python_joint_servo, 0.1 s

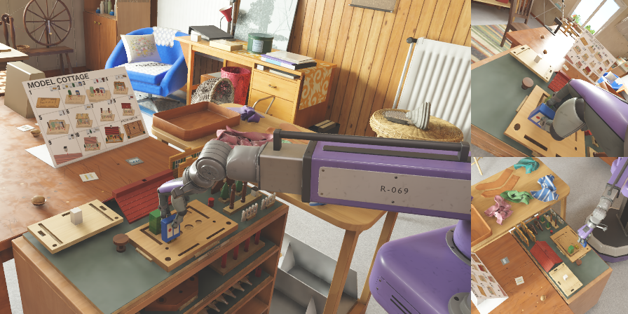R joints -47 81 66 -18 -49 32, 516 452 120, -1 1 -100, 92 38 -1, 13, tips 15 34 121, 24 63 123, 6 63 122, -8 28 67, -17 30 58. Torso joints 653. Base. Camera -254 709 692, 80 -42 -43, -42 -90 10
arm.servo_j([-0.814, 1.422, 0.066, -0.318, -0.848, 0.564])
arm.gripper.move(0.013)
arm.move_thumb(0.015, 0.034, 0.121)
arm.move_index(0.024, 0.063, 0.123)
arm.move_middle(0.006, 0.063, 0.122)
arm.move_ring(-0.008, 0.028, 0.067)
arm.move_little(-0.017, 0.030, 0.058)
torso.move(0.653)
base.move(0.000, 0.000, 0.000)

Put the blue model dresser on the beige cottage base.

arm.servo_j([-0.702, 1.427, 0.074, -0.239, -0.817, 0.399])
arm.gripper.move(0.001)
arm.move_thumb(0.017, 0.047, 0.116)
arm.move_index(0.023, 0.056, 0.121)
arm.move_middle(0.006, 0.056, 0.120)
arm.move_ring(-0.008, 0.028, 0.065)
arm.move_little(-0.016, 0.031, 0.058)
